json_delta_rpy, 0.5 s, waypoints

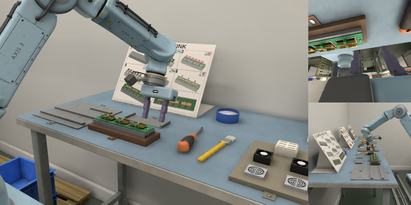R 460 -218 78, -36 -1 -93, 2 -100 0, 46. Base. Camera -156 -639 335, 81 52 -28, 55 -84 2

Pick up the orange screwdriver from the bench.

{"arm": {"position": {"x": -3.7, "y": -87.4, "z": -15.1}, "rotation": {"roll": 0.7, "pitch": -33.7, "yaw": 3.8}, "grip": 0.64}, "base": {"forward": 0.0, "left": -0.1, "turn_left": 0.0}}
